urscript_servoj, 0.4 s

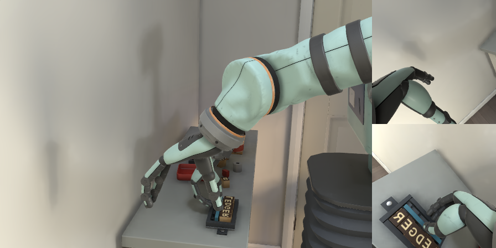R joints 65 14 -65 90 86 -114 116, 406 62 41, -42 -1 -91, 91 3 -42, 13, tips 13 26 104, 20 52 105, 5 52 105. L joints 44 123 -53 122 104 -37 37, 401 450 233, 0 0 -100, -100 0 0, 81, tips 13 10 103, 18 -89 104, 3 -90 105. Torso joints 270. Base. Camera 291 988 513, 19 -94 -28, -98 -20 0
servoj([1.1344, 0.2522, -1.1277, 1.5707, 1.4933, -1.9970, 2.0286]) # right
rq_move(213) # right
set_thumb([0.013, 0.026, 0.104]) # right
set_index([0.020, 0.052, 0.105]) # right
set_middle([0.005, 0.052, 0.105]) # right
servoj([0.7743, 2.1519, -0.9303, 2.1291, 1.8067, -0.6521, 0.6405]) # left
rq_move(0) # left
set_thumb([0.013, 0.010, 0.103]) # left
set_index([0.018, -0.089, 0.104]) # left
set_middle([0.003, -0.090, 0.105]) # left
set_torso([0.270])
set_base([0.000, 0.000, 0.0000])

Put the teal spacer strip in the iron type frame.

servoj([1.1336, 0.2520, -1.1421, 1.5942, 1.5395, -2.0257, 2.0892]) # right
rq_move(167) # right
set_thumb([0.013, 0.019, 0.104]) # right
set_index([0.020, 0.059, 0.105]) # right
set_middle([0.006, 0.060, 0.105]) # right
set_base([0.000, 0.000, 0.0004])
